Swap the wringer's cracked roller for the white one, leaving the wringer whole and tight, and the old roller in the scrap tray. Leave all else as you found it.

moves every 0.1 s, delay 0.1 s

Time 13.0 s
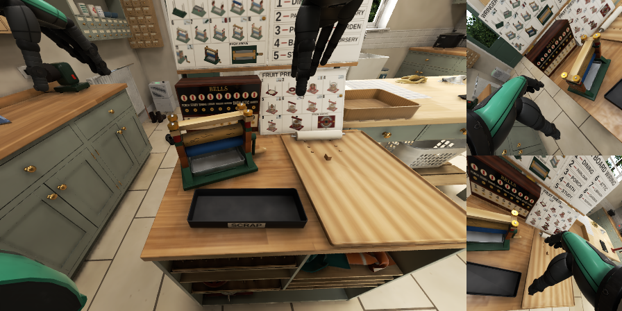C538 R530517328500600499527500596096t515488623i521606624m504606625r487607622l472604602e590485253 L425512333500600500473500404096t515512623i521394624m504394625r487393622l472396602e377515257 E515531

hold
R500497499 L500497499
R500491499e502500504 L500491499e500492498
R499483498501500500500e502496506 L500483498e499483497
R500476498e501490505 L499476498501500500500e499474494
R500473498e499486504 L499473498e500468492
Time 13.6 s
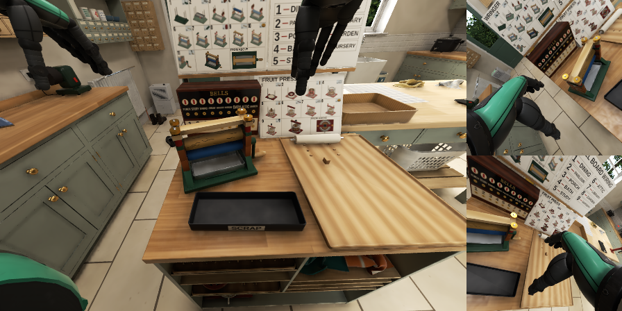C537 R530516329500600500527500596096t515488623i521606624m504606625r487607622l472604602e591489255 L425511334500600501473501404096t515512623i521394624m504394625r487393622l472396602e378516257 E515531

R500473499e497484503 L500473499e501467492
R500476500e497483501 L501476500e501471494
R500482501e498484500 L500481501e500476496
R500482501e499485500 L500482501e499477496
R500479501e498484500 L500480501e500475496
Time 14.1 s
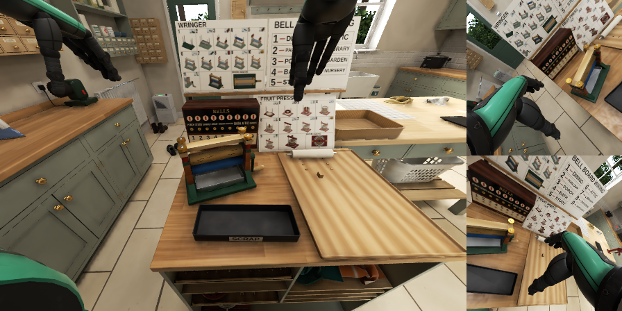C534 R532516334500600500527500596096t515488623i521606624m504606625r487607622l472604602e591494261 L426512340500600501473501404096t515512623i521394624m504394625r487393622l472396602e380511259 E515531

R500480500e498484500 L500480500e500476497
R501481500e499484500 L500481500e500477497
R501482500e499484500 L500481500e500477498
R500481501e499484501 L501481501e500477498
R500483501e499485502 L501482501e500478499
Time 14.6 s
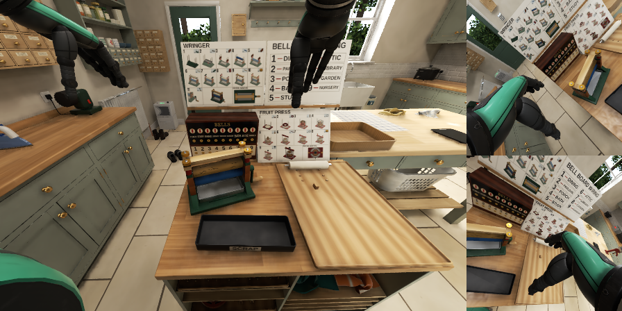C532 R533518338500600500527500596096t515488623i521606624m504606625r487607622l472604602e591497265 L428513343500600501473501404096t515512623i521394624m504394625r487393622l472396602e381510261 E515531

R500487501e500487502 L500486501e498482500
R500494501499500500500e501494503 L500494501499500500500e498491501
Re500499502
hold
hold
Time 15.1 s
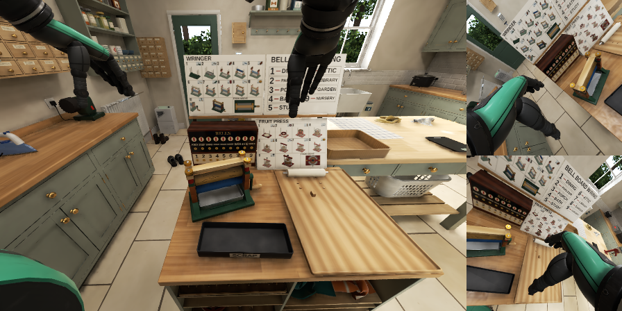C531 R533521340500600499527501596096t515488623i521606624m504606625r487607622l472604602e592500268 L428516345500600500473500404096t515512623i521394624m504394625r487393622l472396602e381512262 E515531

hold
hold
B500499504
B501497514
B502494528
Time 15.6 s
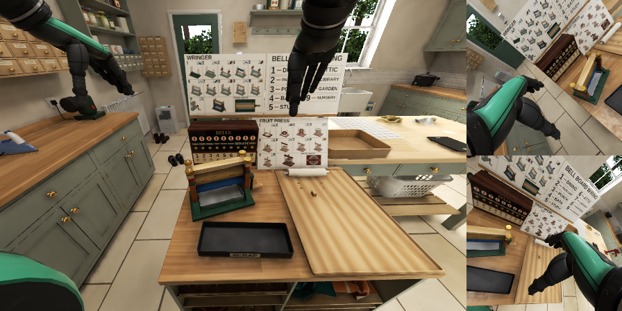C532 R533521340500600499527501596096t515488623i521606624m504606625r487607622l472604602e592500267 L428516345500600500473500404096t515512623i521394624m504394625r487393622l472396602e381512263 E515531

B502492540
B503489552
B504487561
B504486569
B504485575
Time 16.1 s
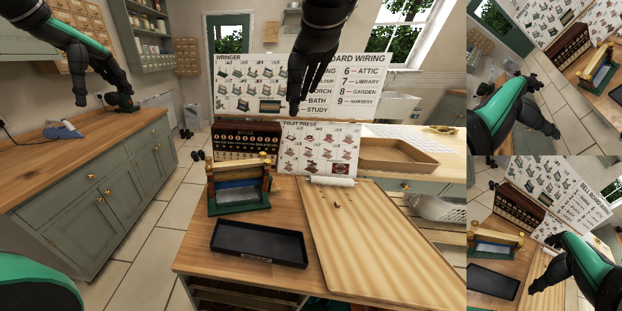C532 R533521340500600499527501596096t515488623i521606624m504606625r487607622l472604602e591500268 L428516345500600500473500404096t515512623i521394624m504394625r487393622l472396602e381512262 E515531

B505484578
B505484578
B505484576
B504485572
B504487565
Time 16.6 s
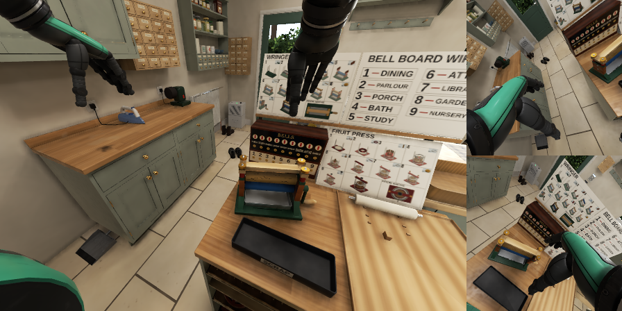C532 R533521340500600499527501596096t515488623i521606624m504606625r487607622l472604602e591500267 L428516345500600500473500404096t515512623i521394624m504394625r487393622l472396602e381512262 E515531

B503489556
B503490545
B502493532
B501496519
hold
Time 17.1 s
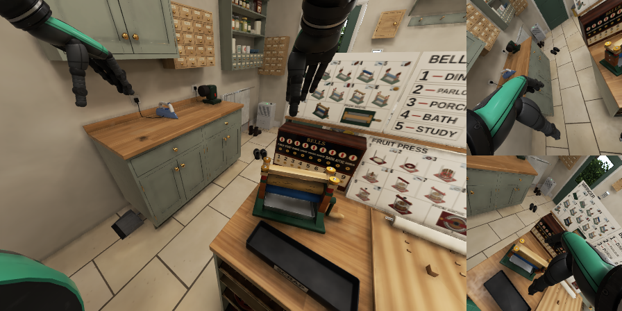C532 R533521340500600499527501596096t515488623i521606624m504606625r487607622l472604602e591500267 L428516345500600500473500404096t515512623i521394624m504394625r487393622l472396602e380512262 E515531

hold
hold
hold
hold
hold
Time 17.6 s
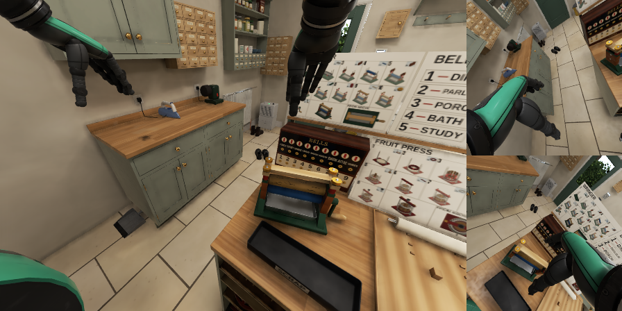C532 R533521340500600499527501596096t515488623i521606624m504606625r487607622l472604602e591500267 L428516345500600500473500404096t515512623i521394624m504394625r487393622l472396602e381512262 E515531

E486501
E459503
E424506
E394509
E376510
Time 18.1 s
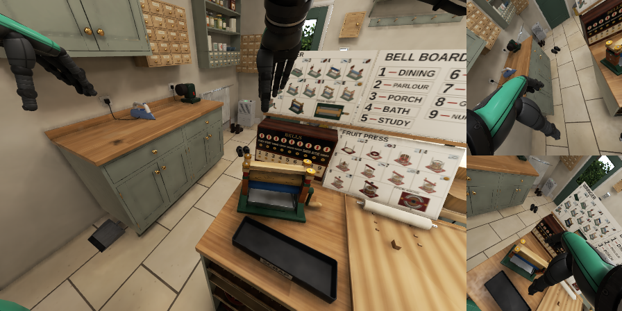C533 R505520345500600499502501600096t515488623i521606624m504606625r487607622l472604602e579500289 L402515324500600500498500400096t515512623i521394624m504394625r487393622l472396602e376511232 E501532

E376510
E393509
E426506
hold
hold
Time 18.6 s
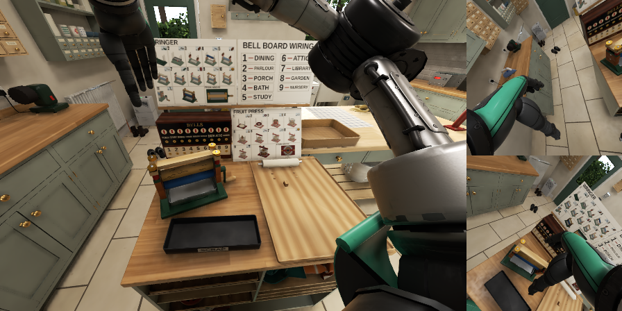C535 R448519332501600500453501588096t515488623i521606624m504606625r487607622l472604602e540499320 L368515264500600500547500412096t515512623i521394624m504394625r487393622l472396602e391510171 E472535

hold
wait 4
Rm500498500
Ri498500500m500481499r500489501l500498501
Ri496500500m500456485r500458494l502476507
Ri495500500m502444462r502436467l506446496
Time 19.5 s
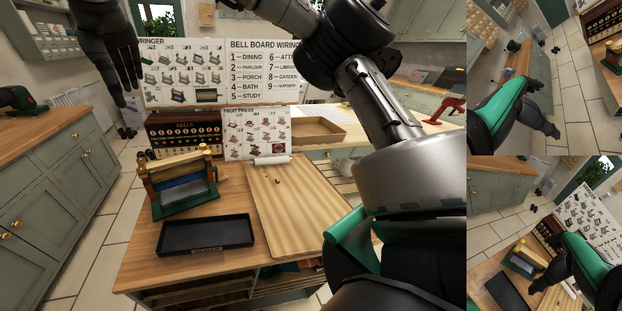C535 R446519331501600500451501587096t515488623i520606624m504595625r487600622l472603603e538499321 L367515261500600500549500413096t515512623i521394624m504394625r487393622l472396602e392510169 E471535

Rm502458456r503448447l507438468
Ri498500500m502481468r502477454l504461454
Rr501496475l502488462
Rm500498493r500500493
Ri499499500m500500495r500500497l501500495
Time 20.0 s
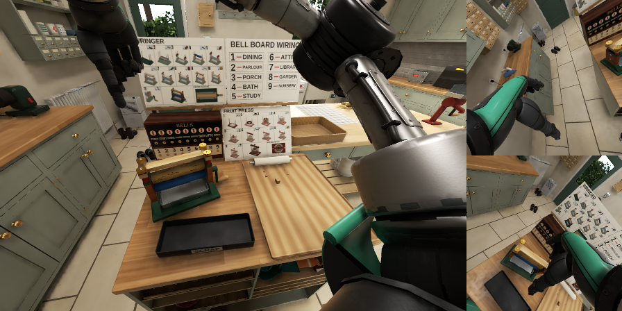C535 R446519331501600500451501587072t515488623i516605624m506544579r490541569l478539565e538499321 L367515261500600500549500413096t515512623i521394624m504394625r487393622l472396602e392510169 E471535

R503506505500502500500t500506501i499494501r500500498l500500498 L504500506
R508515512500505500500t500511501i500489501 L510500515
R514524520500509500500t500512501i500486501l500500499 L515499523
R518530526500512500500t500513500i500487500 L518499526
R519534529500513500500t500513500i500487500 L518499526
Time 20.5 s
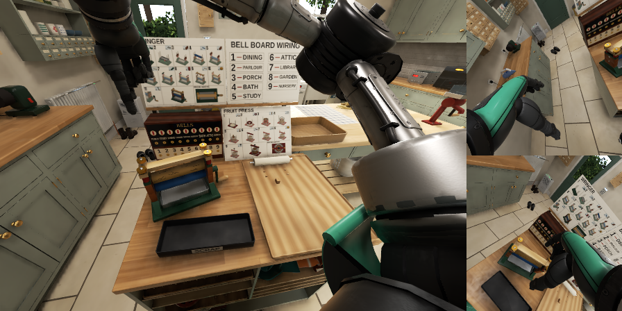C535 R450527337501600500460501591054t515499624i515592625m506544574r490540566l478539560e543503324 L372515268500600500549500413096t515512623i521394624m504394625r487393622l472396602e395502172 E471535

R519536529500513500500t500513500i500494500 L516500525
R518536529500514500500t500507500i500494500 L511500517
R519536529500514500500t500505500i500496500 L505500507
R519536528501514500500t500504500i500493500
R519536528501513500500t501519497i502481497m500500497r500501498l501500498
